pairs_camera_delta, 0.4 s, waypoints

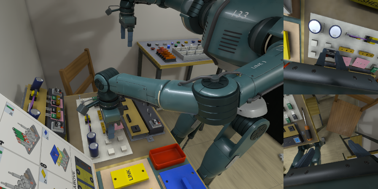R -78 -276 966, -6 83 56, -35 -54 76, 110. L -112 130 668, -6 83 56, -35 -54 76, 28. Base. Camera 534, 6 -83 -56

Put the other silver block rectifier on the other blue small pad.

R: position x=+0 y=+0 z=+0 | L: position x=+54 y=-96 z=+108 grip=-3 | base forward=+0 left=+0 turn_left=+0.0
